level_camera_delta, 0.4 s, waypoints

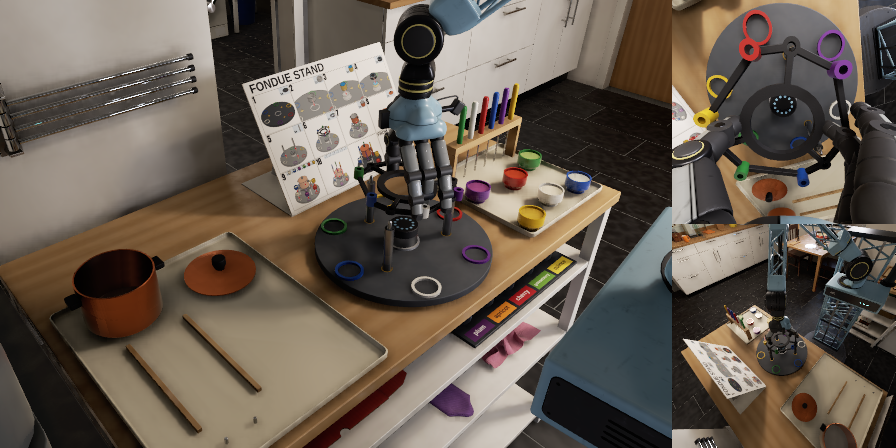R 140 568 957, 0 100 -2, 34 -2 -94, 106, tips 0 -68 176, 30 95 176, 0 62 179, -30 101 174. Camera 727, 0 57 82, 100 0 0

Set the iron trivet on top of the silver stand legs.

R501518498501500495485t500533498i500501499m500453493r500495503
